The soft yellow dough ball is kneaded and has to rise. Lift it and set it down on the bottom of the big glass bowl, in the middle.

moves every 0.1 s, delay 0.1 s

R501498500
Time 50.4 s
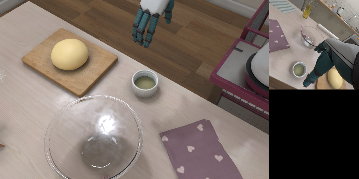C555 R516613379500600500440500420096t515488623i521606624m504606625r487607622e594498372

Rt500499499i500502499
Rt500492497i500509496m500505498r500503499
R502499500t498485492i500517490m500512493r500509495
Rt500481488i500522485m500520487r500515490
Rt500484488m500514489r500516488
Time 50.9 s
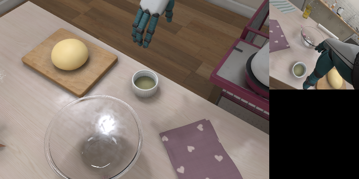C555 R516613379500600500440500420096t514477618i521616619m504615621r487613618e594498372

Rt500490491i500510491m500510492
Rt500496495i500504495m500506495r500508493
Rm500504496r500506495
hold
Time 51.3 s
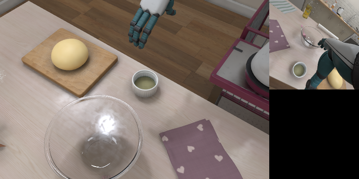C555 R516613379500600500440500420096t515464607i521630608m504629610r487628607e594498372

R495498503500501500500
R486498506500502500500
R475499509500503500500
R466499512500505501500
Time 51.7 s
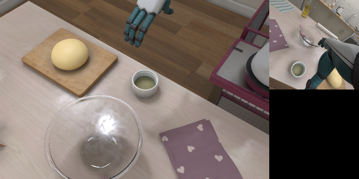C555 R511612380500600500438500421096t515464607i521630607m504630608r487631604e589499374

R459499514500507501500
R456498516500507500500
R455498516500507500500
R455498516500508501500
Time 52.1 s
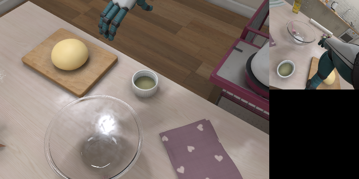C555 R492613387501600500431501428096t515464607i521630607m504630608r487631604e575503379

R455498516500508501500
R455499516500508501500
R455501515501508501500
R455504516501508501500
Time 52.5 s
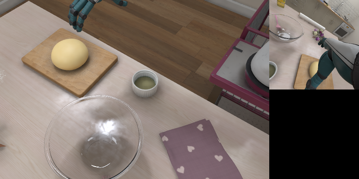C555 R469613394501600500422501438096t515464607i521630607m504630608r487631604e562509383

R457510515500508501500
R458517515500508501500
R461524513500507501500
R466529512500507501500
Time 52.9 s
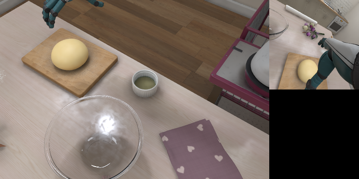C555 R452619400501600500416501446096t515464607i521630607m504630608r487631604e546518387

R471532510501506501500
R476533509501505501500
R483529507500503501500
R489522505500502501500
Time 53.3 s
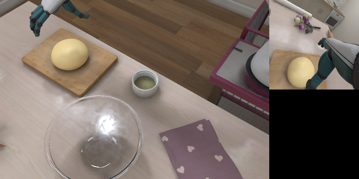C555 R440634404501600500412501453096t515464607i521630607m504630608r487631604e535529391

R495511502
R499503501500501501500
hold
hold
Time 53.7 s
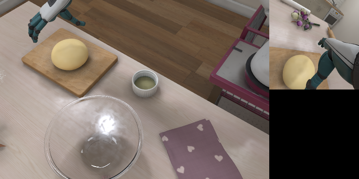C555 R437639405500600500411500455096t515464607i521630607m504630608r487631604e533531392

R501498500
hold
hold
R502496500
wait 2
